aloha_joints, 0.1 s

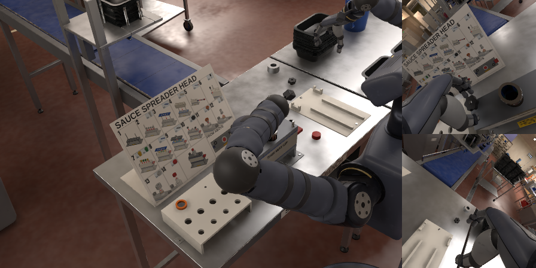R joints 125 76 -88 114 88 -92 42, 461 -358 246, 0 1 -100, 100 -8 0, 71, tips 15 4 125, 24 90 125, 6 90 126, -10 40 66, -21 39 60. L joints 147 44 -122 133 88 -68 87, 426 148 161, 0 -1 -100, -100 -3 0, 41, tips 15 -19 124, 24 -74 126, 6 -74 125, -10 -40 66, -21 -39 60. Torso joints 624. Base. Camera -195 908 1070, 55 -51 -66, -73 -68 -9
[2.562, 0.771, -2.131, 2.326, 1.542, -1.192, 1.521, 0.42, 0.015, -0.019, 0.124, 0.024, -0.074, 0.126, 0.006, -0.074, 0.125, -0.010, -0.040, 0.066, -0.021, -0.039, 0.060, 2.185, 1.324, -1.532, 1.982, 1.532, -1.611, 0.729, 0.74, 0.015, 0.004, 0.125, 0.024, 0.090, 0.125, 0.006, 0.090, 0.126, -0.010, 0.040, 0.066, -0.021, 0.039, 0.060, 0.624, 0.000, 0.000, 0.000]

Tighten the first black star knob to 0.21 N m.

[2.569, 0.653, -2.128, 2.295, 1.590, -1.316, 1.793, 0.42, 0.016, -0.018, 0.124, 0.024, -0.075, 0.126, 0.006, -0.075, 0.126, -0.010, -0.040, 0.066, -0.021, -0.039, 0.060, 2.186, 1.322, -1.532, 1.983, 1.532, -1.612, 0.731, 0.74, 0.015, 0.004, 0.125, 0.024, 0.090, 0.125, 0.006, 0.090, 0.126, -0.010, 0.040, 0.066, -0.021, 0.039, 0.060, 0.624, 0.000, 0.000, 0.000]
